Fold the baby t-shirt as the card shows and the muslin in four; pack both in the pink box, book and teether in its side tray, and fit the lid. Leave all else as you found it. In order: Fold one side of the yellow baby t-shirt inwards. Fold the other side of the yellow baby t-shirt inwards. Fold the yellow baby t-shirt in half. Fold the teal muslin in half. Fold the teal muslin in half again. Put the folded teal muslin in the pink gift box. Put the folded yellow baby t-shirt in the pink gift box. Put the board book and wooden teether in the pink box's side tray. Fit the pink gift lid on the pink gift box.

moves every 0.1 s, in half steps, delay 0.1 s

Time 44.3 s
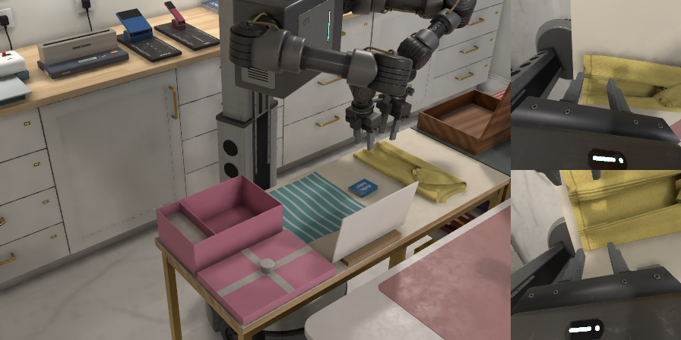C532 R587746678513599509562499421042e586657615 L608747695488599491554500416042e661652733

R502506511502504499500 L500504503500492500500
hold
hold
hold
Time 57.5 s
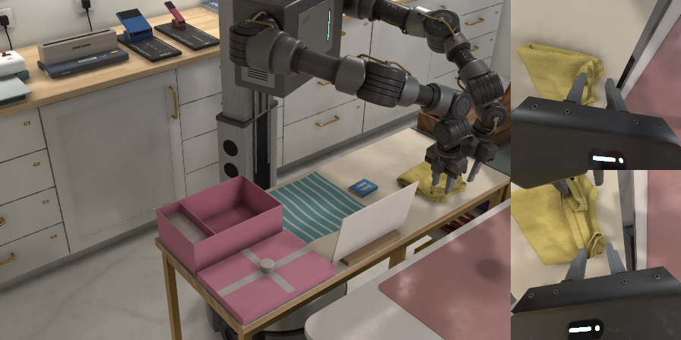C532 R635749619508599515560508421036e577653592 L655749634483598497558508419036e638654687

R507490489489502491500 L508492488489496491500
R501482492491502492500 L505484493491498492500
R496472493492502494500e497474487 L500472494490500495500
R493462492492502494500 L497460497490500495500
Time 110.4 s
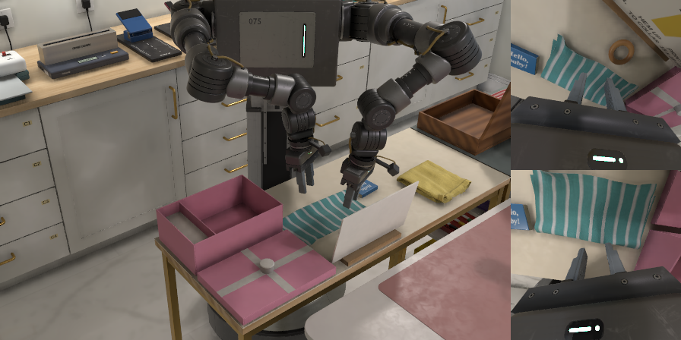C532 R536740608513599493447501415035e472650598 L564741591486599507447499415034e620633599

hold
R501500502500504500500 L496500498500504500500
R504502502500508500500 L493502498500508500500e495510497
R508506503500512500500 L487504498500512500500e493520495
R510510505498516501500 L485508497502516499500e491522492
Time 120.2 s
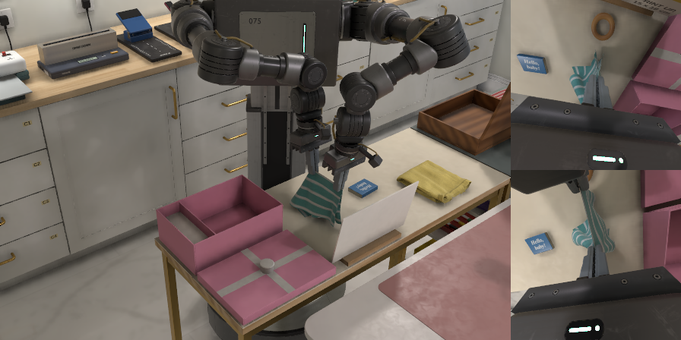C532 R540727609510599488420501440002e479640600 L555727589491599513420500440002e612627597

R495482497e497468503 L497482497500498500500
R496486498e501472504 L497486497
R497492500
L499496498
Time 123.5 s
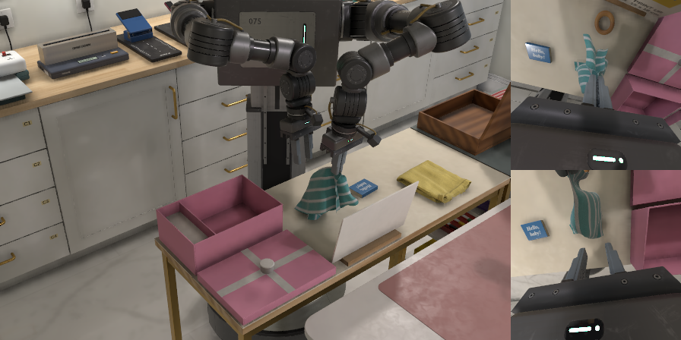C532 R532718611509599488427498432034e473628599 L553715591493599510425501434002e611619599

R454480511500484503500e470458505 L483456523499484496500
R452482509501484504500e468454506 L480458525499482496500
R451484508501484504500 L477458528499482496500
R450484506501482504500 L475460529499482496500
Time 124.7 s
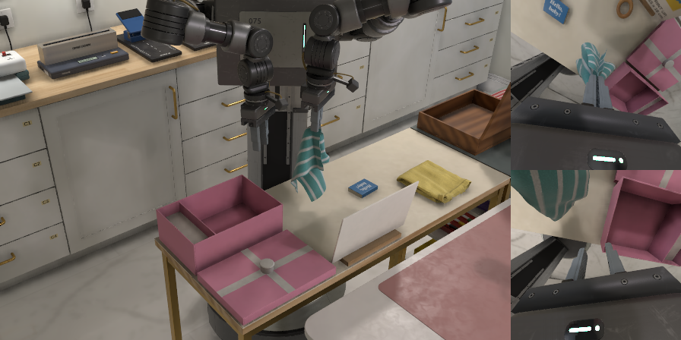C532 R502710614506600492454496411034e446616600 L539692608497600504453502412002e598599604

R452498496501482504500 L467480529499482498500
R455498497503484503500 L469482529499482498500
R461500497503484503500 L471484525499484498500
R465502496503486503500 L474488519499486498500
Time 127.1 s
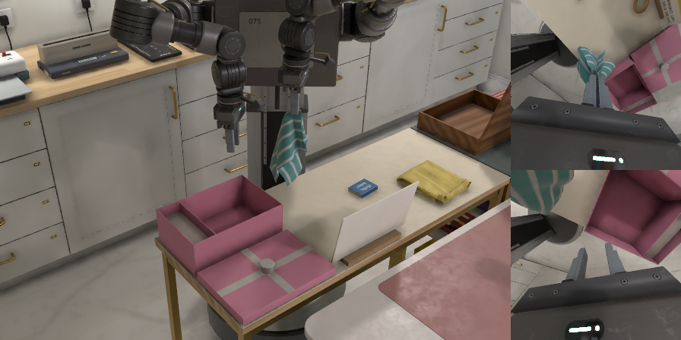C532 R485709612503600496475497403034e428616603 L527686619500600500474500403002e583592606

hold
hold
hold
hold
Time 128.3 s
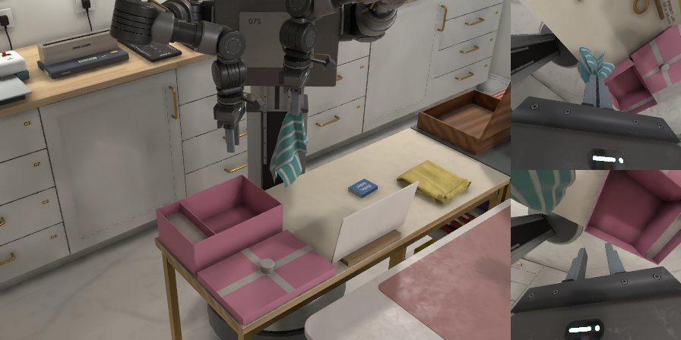C532 R485709612503600496475497403034e429616603 L527687619500600500474500403002e583593606

R507504502 L517524496497498500500
R508502503 L520526496
R510502502 L523528496
R511504504 L526532493
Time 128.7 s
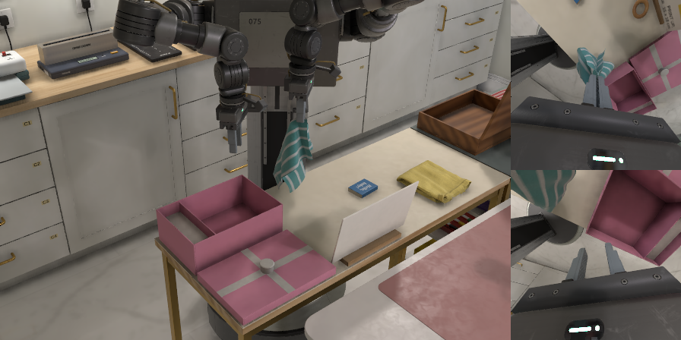C532 R486710613503600496475497403034e430617602 L531692618500600499475499403002e585596604

R513506502 L533534493
R514506504 L539536490
R514506504e515500495 L541534489
R514506504499500498500e513500497 L540534492
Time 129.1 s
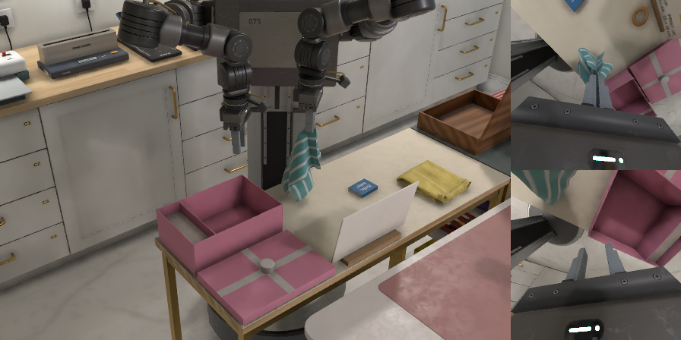C532 R489711613503600496475497403034e433618601 L538699616500600499475499403002e590601601

R512506505e513502497 L540532492
R512506505e515504495 L542534490
R512506505e515504495 L541532489
R514508504503500500500e516506497 L541534489
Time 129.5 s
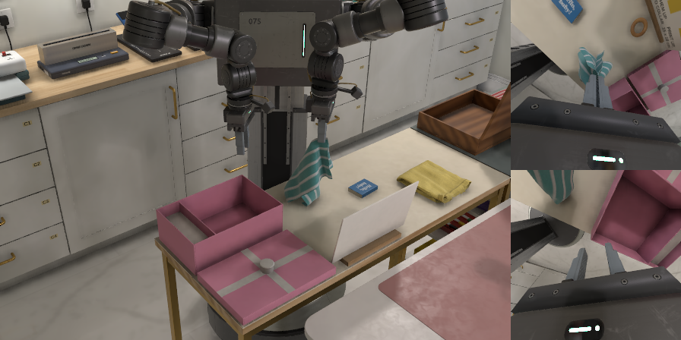C532 R492712614503600495475496403034e436618601 L546706614500600499475499403002e597608599

R514508504 L541536489
R512506505 L539536490e536528498
R512506505 L539536490
R512506505 L538536492
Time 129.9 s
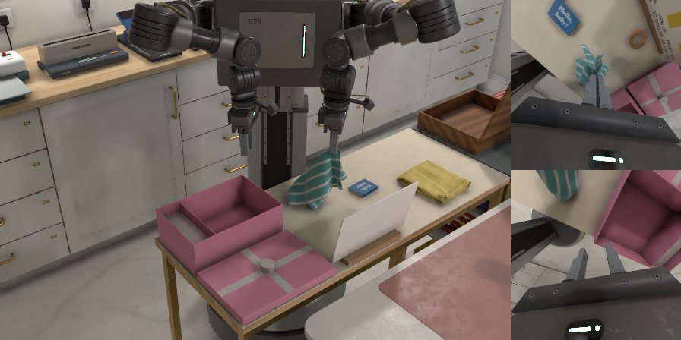C532 R494714615503600497475497403034e440619600 L554713611500600499475500403002e605614598

R512506505 L538538492
R512506505 L536538490
R512508505 L536540490
R512508505 L535540491
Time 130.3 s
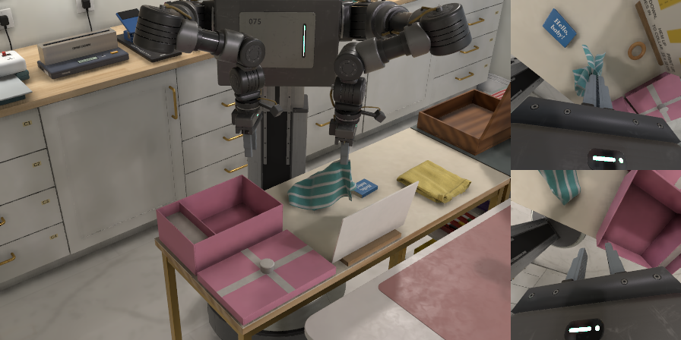C532 R497715616503600496475497403034e443620599 L562721609500600499475500403002e612621598

R512508505 L533540490
R512506505 L533542490
R514506507501500502500 L532542491
R514506507 L530542492
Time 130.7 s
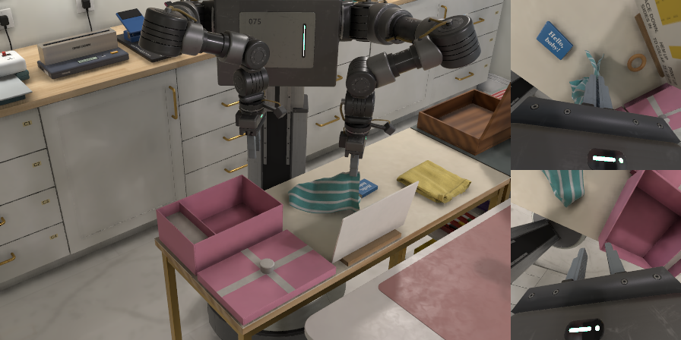C532 R499717617503600496475497403034e446622599 L568729607500600500475500403002e620629599

R512506505 L526540493e528528508
R510506505 L525538495e522526507
R507506505 L520534493e519526507
R507506505 L519530494e519524507
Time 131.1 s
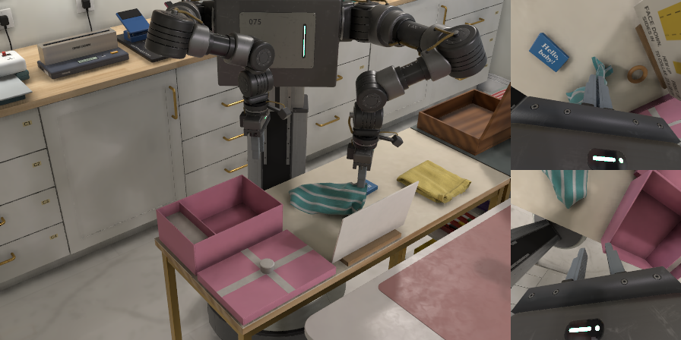C532 R502718618502600497475498403034e450623598 L574737606500600499475500403002e625636601

R507504505 L515526495e512522505
R505504503 L513522497e512516505
R504504502 L509520498e508514503
R504502502 L506514498
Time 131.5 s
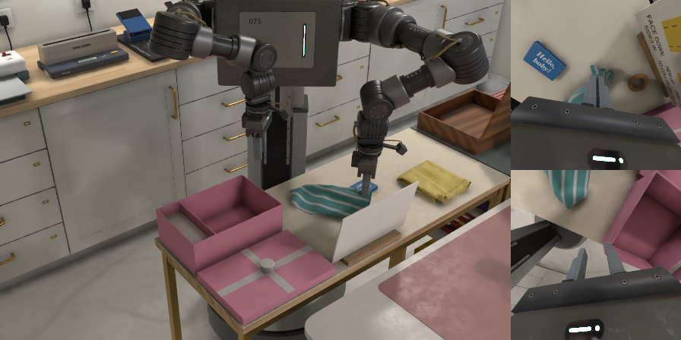C532 R503719619502600497475498403034e452624598 L577743605500600499475499403002e628641602

L504508499
L503502500
hold
hold
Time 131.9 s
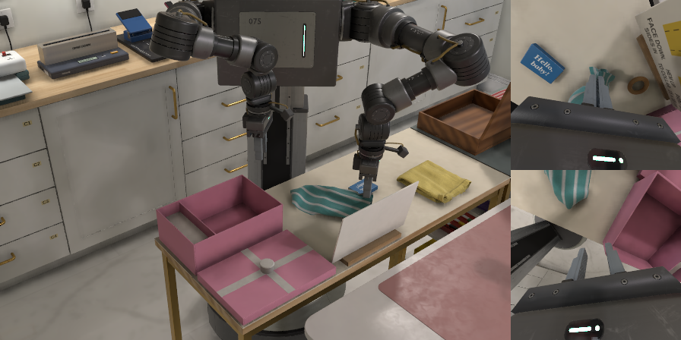C532 R504719619502600497475498403034e452624598 L578744605500600499475499403002e629642603

hold
R497498500 L497492500
R494496500500498500500 L496482501
R493494501 L494472502
R490492501500496500500 L493468504500498500500
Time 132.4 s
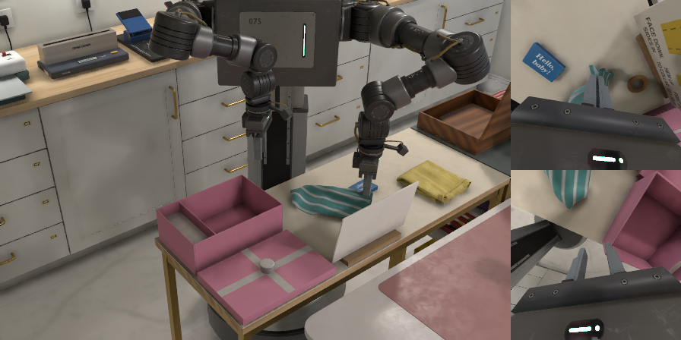C532 R503719619502600497476498403034e452624598 L577742605500600499475499403002e628641603

R489492499500496500500 L491462502
R487490498500496500500 L489456502
R486488499500496500500 L485448505503498500500
R485486497500494500500 L482444507503496500500
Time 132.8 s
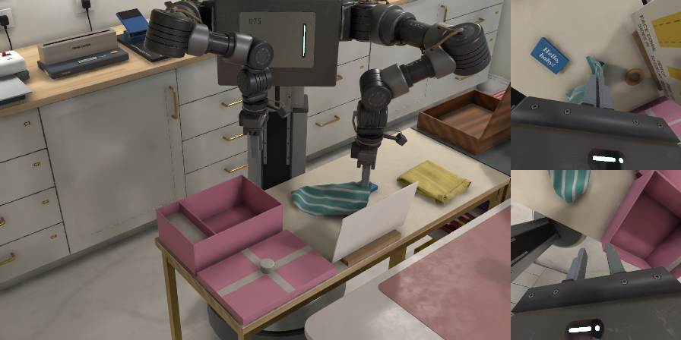C532 R501717618503600497478498402034e449622598 L575734605500600499476499403002e628635603

R483486499500494500500 L478440508e482446500
R482484497500494500500 L475438508500498500500e477442501
R480484498500494500500 L472440508500496500500
R480486498498494501500 L471442509
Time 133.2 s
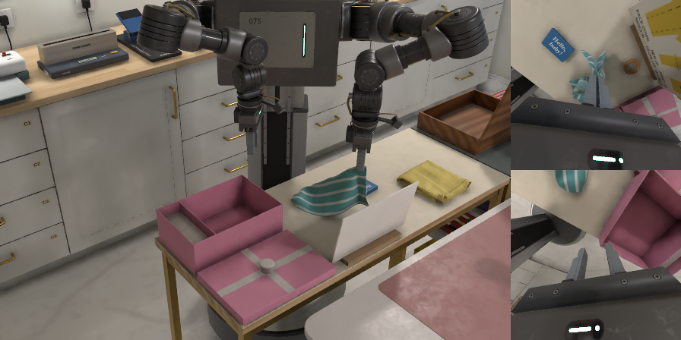C532 R497714618503600497482498402034e445620599 L571722607500600500478500402002e625625603

R482486497500492503500 L469444510500496500500
R482486497501492502500 L468444512500496500500
R480484496500494500500 L465446511501494502500
R479484497500494500500 L459446514
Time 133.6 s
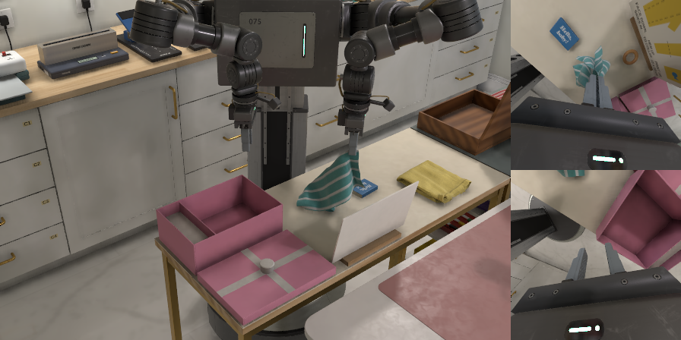C532 R494711617502600498487498401034e441617600 L565710609500600500481500402002e619615603

R480486498500494500500 L455446515502496499500
R480486498500494500500 L453448516502494499500
R480486498500494500500 L451450516500494500500e452448509
R480484496500494500500 L448452519500494500500e452450509
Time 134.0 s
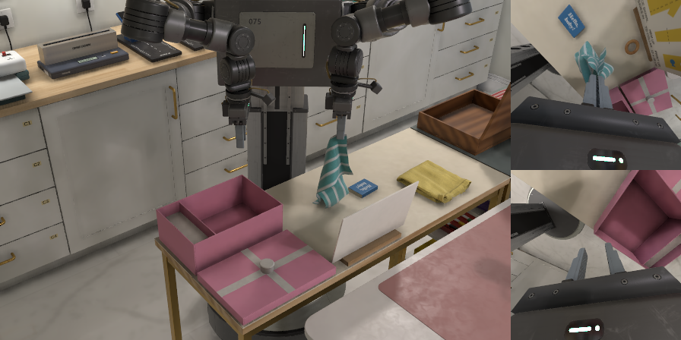C532 R489708617502600497492498400034e435615602 L556700612500600500485500401002e612605604

R480484496501492502500 L448456519500494500500e450456509
R480486496501492502500 L446460520501494502500e451464508
R482486497501492502500 L446466520501494502500
R482488497501494502500 L446472520500494500500
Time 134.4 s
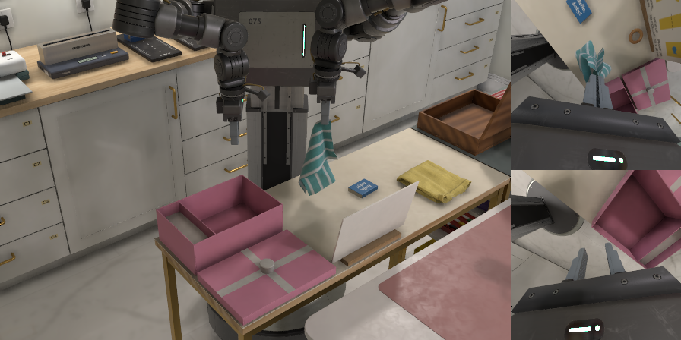C532 R486705616502600498497498400034e430613604 L545691616500600500489500401002e602596606

R479486497501494502500 L444476521500494500500
R479486497501492502500 L443478523500492500500
R480486496501492502500 L444480524500492500500
R482488497501494502500 L446484523500492500500
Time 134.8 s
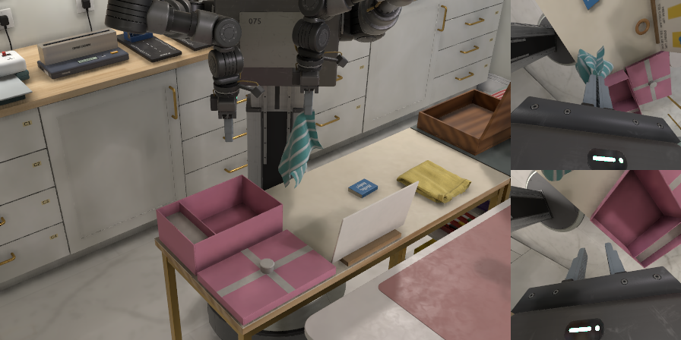C532 R482702615501600499502499400034e426611606 L534686620500600500494500400002e591591607

R485490497501496502500 L452488520501494502500
R487492498500496500500 L456490519501494502500
R490492498500494500500 L462492517e461488510
R490492498 L466494513500496500500
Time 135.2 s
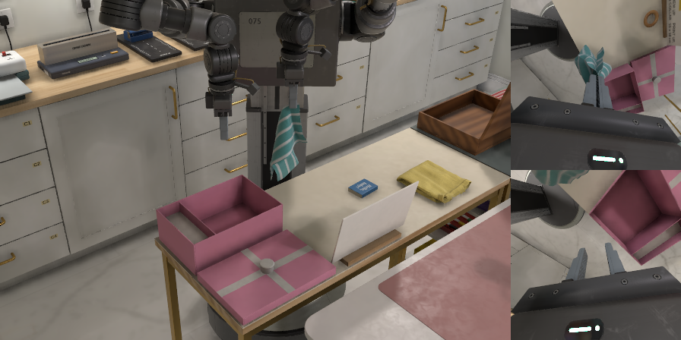C532 R478701615501600500505500400034e422610608 L524684625500600501499501400002e581589609

R492494499501496502500 L472496511
R493496498 L479498510
R496498498 L490498506
hold
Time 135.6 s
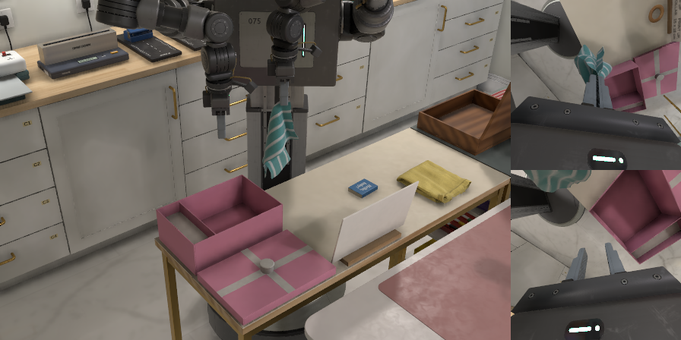C532 R477699615500600500508500400034e420609609 L519683627500600500500500400002e574587610

L500500500498498501500
L500500500
L500500500500500500500
hold
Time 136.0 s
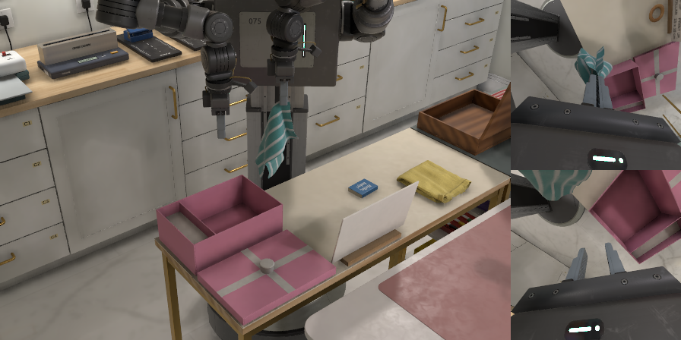C532 R477699615500600500508500400034e420609609 L519683627500600500501500400002e574587610

L500500500
hold
hold
hold
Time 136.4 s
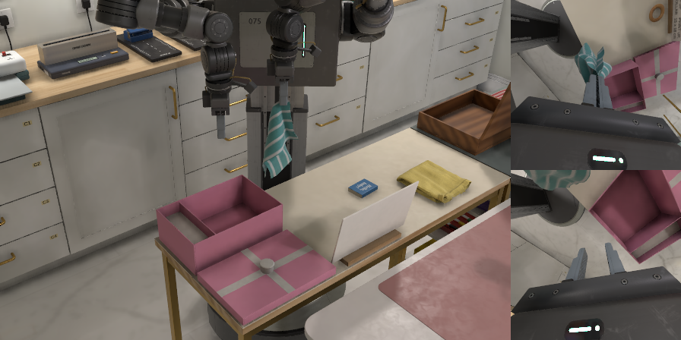C532 R477699615500600500508500400034e420609609 L519683627500600500500500400002e574587610

hold
hold
hold
hold
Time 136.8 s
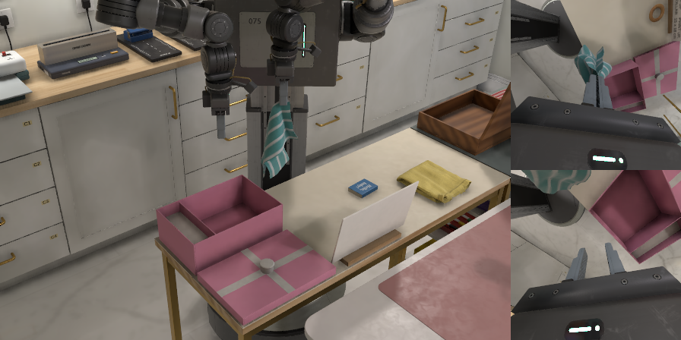C532 R477699615500600500508500400034e420609609 L519683627500600500500500400002e574587610

hold
hold
hold
B500500504
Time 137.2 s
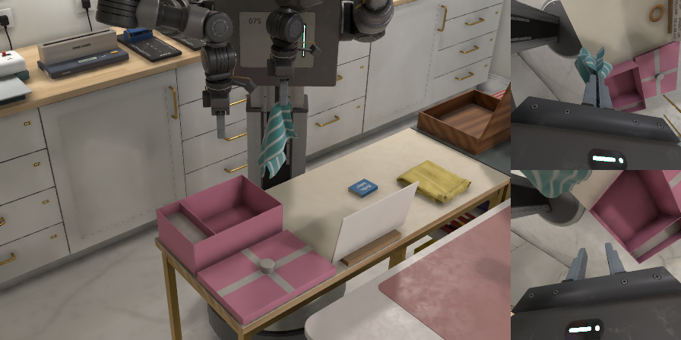C532 R477699615500600500508500400034e420609609 L519683627500600500500500400002e574587610

B500500516
B500500534
R506500500 B500500551
L507500499 B500500561
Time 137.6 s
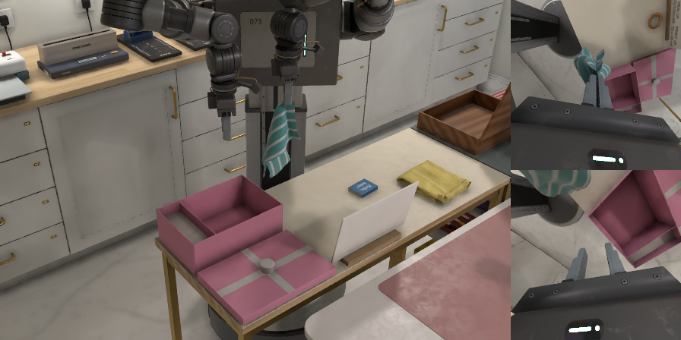C532 R482699612500600500514500401034e424609604 L523683627500600500507500400002e578587613

B500500566
L503500503500498500500 B500500565
B500500559
B500500546
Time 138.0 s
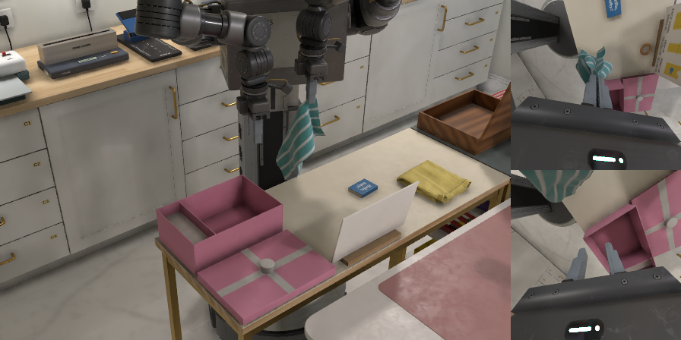C532 R502700607500600500533500406034e445609589 L539683630500600500527500404002e595587626

B500500530
B500500513
R496500498 L496500498500502500500
hold
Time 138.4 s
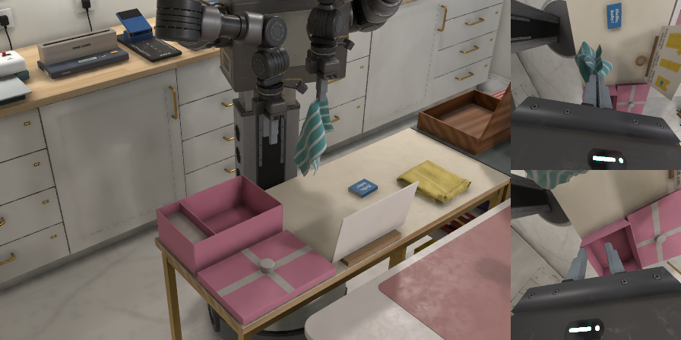C532 R509699607500600500540500408034e457609582 L545683632500600500534500406002e602587634

hold
hold
hold
hold
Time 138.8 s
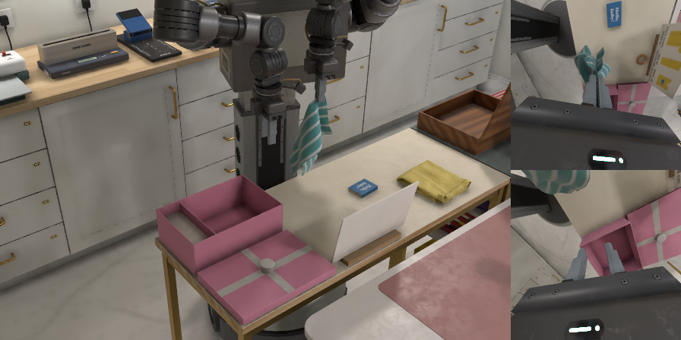C532 R508699606500600500540500408034e457609582 L544683632500600500533500406002e602587634

hold
hold
hold
hold
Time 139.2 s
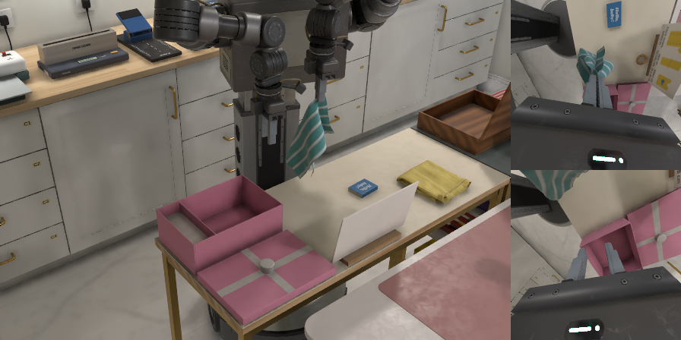C532 R508700606500600500540500408034e457609582 L544683632500600500533500406002e602587634

hold
hold
hold
hold
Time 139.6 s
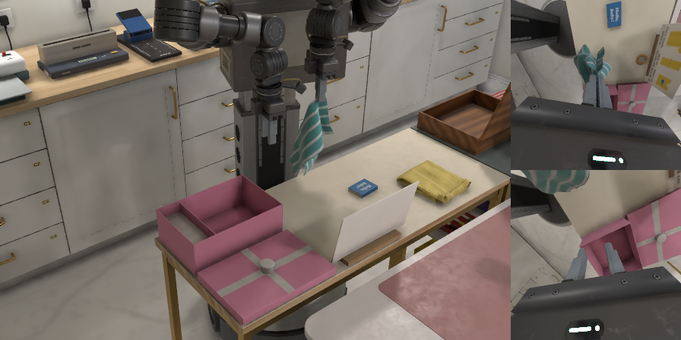C532 R509699606500600500540500408034e457609582 L544683632500600500533500406002e602587634

hold
hold
hold
hold
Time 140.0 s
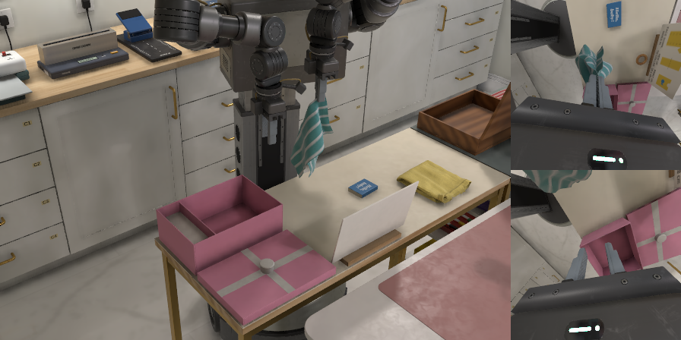C532 R509699606500600500540500408034e457609582 L544683632500600500533500406002e602587634

hold
hold
hold
hold
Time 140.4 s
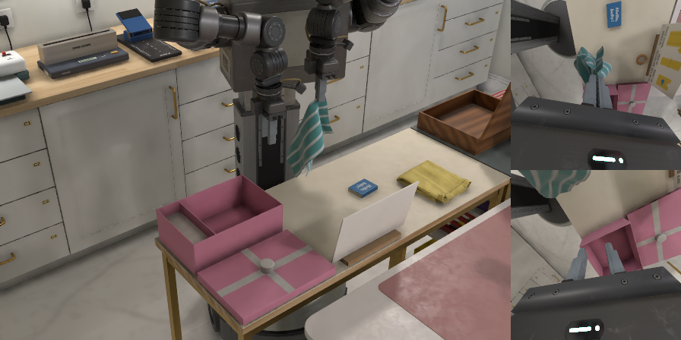C532 R508699606500600500540500408034e457609582 L544683632500600500533500406002e602587634

hold
hold
hold
hold
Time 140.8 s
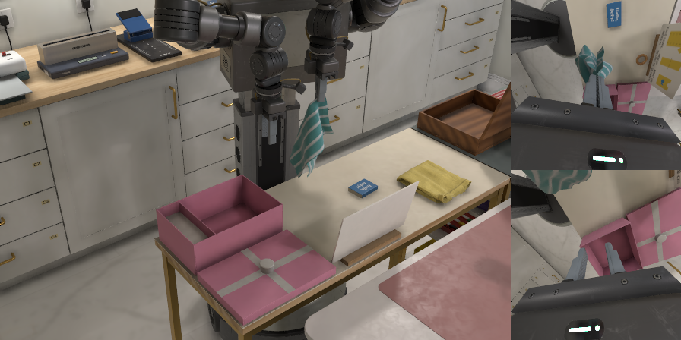C532 R508699606500600500540500408034e457609582 L544683632500600500533500406002e602587634

hold
hold
hold
hold
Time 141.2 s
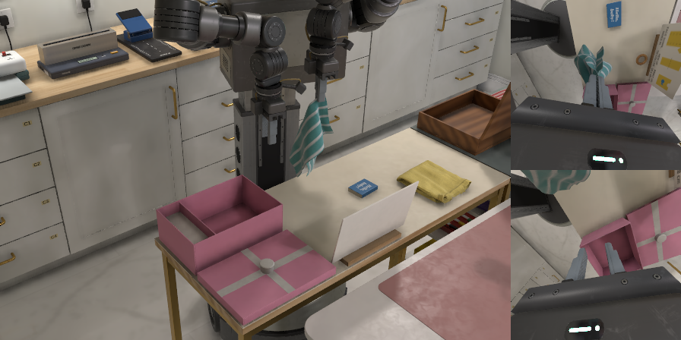C532 R508699606500600500540500408034e457609582 L544683632500600500533500406002e602587634

hold
hold
hold
hold
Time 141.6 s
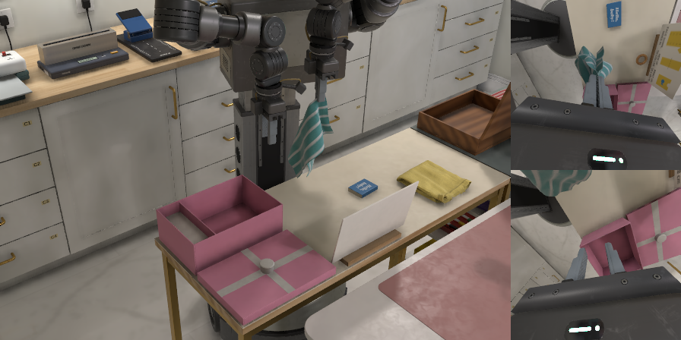C532 R508699606500600500540500408034e457609582 L544683632500600500533500406002e602587634

hold
hold
hold
hold
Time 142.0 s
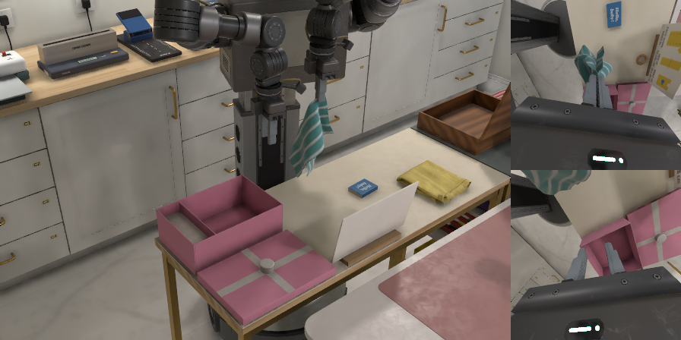C532 R508699606500600500540500408034e457609582 L544683632500600500533500406002e602587634

hold
R493500495500498500500 L498502507501500502500
R487502490500496500500e484490506 L496506514503500503500
R480504486501494502500e478482508 L496510520505500503500
R477504483501492502500e474488507 L496512520507500505500
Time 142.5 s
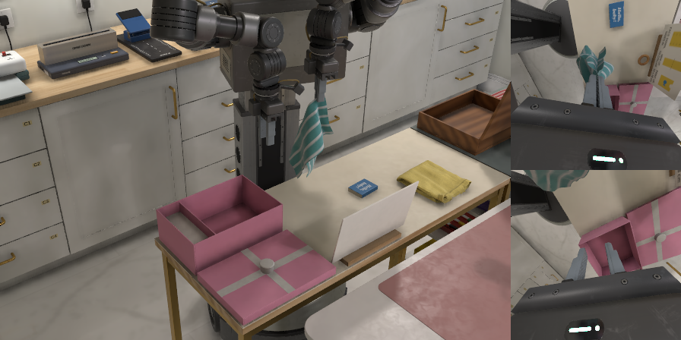C532 R507700605500600500542500409034e455608582 L544684634499600501533502406002e602588633

R473506481500490500500e466502500 L498512513507500505500
R471508478500490500500e462510498 L498512504505500503500
R469508476503488500500 L498512489504500502500
R466510476503486500500 L499512474
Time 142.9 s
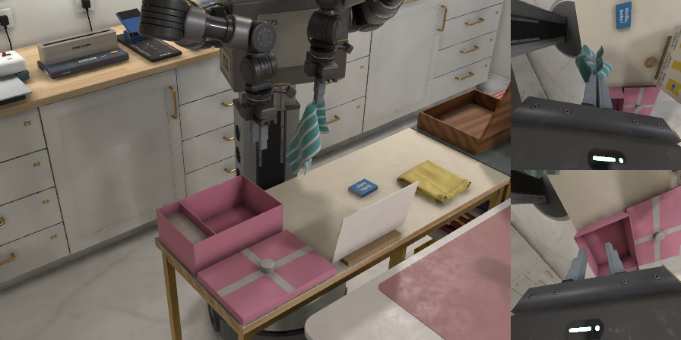C532 R501701601499600501548501412034e449608583 L543686636496600506533507406002e603591632

R469512479501484502500 L499512459501502502500
R476514484501484502500 L500514448
R487516490501482502500 L502514441
R495518497501482502500 L502516441498502501500
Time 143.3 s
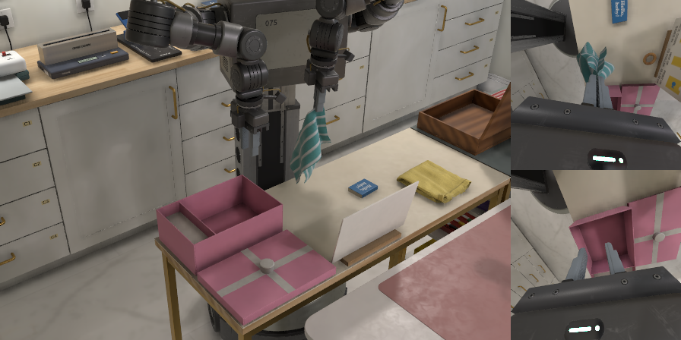C532 R495704597499600503557503418034e442611583 L543689627495600507532508406002e604595629

R501520504500482500500 L500516442
R507520508500482500500 L500516445
R510522512500480500500 L500518448e485512489
R513524515500480500500 L500518450499502498500
